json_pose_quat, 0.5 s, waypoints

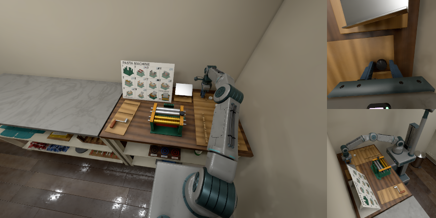R 762 -72 24, 0 0 -100, 100 0 0, 44. Base. Camera 1 161 657, 65 9 -75, 14 -99 0
{"arm": {"position": [0.762, -0.072, 0.024], "rotation": [0.000, 0.706, 0.708, 0.000], "gripper": 0.044}, "base": [0.000, 0.000, 0.000]}

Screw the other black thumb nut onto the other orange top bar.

{"arm": {"rotation": [0.000, 0.704, 0.710, 0.000], "gripper": 0.000}}
